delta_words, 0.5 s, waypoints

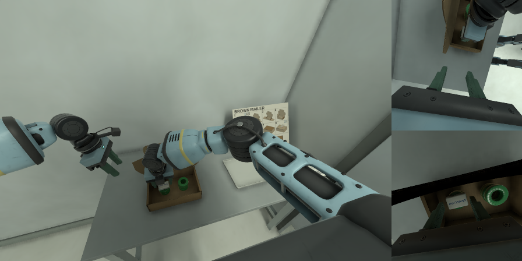R -152 563 334, -2 100 9, 97 0 24, 60. L -302 415 312, 25 97 6, 25 0 -97, 46. Base. Head -15 37. Camera 627, 0 61 79, 100 0 0

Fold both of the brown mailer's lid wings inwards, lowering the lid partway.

R right 27 up 62 near 1 tipaway 1 ccw 18 tipleft 2 L right 38 up 13 away 54 tipaway 0 close 6 B500500500
